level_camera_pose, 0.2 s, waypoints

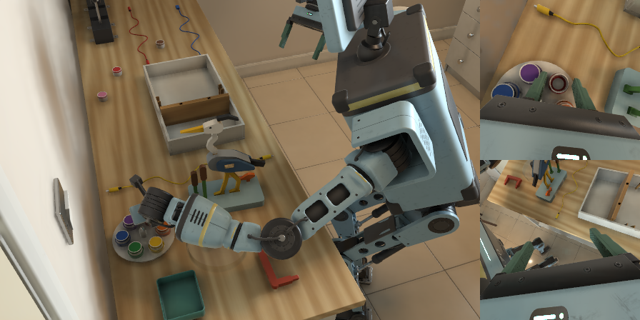R 179 782 1281, -37 77 -52, -80 2 60, 110. L -261 1042 844, -26 81 53, 90 1 43, 50. Base. Camera 1079, 0 70 71, 100 0 0
R545695570463577448420502560110 L435761461474581553590501543050 B500500500

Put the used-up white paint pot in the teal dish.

L435761461474581553590501543035
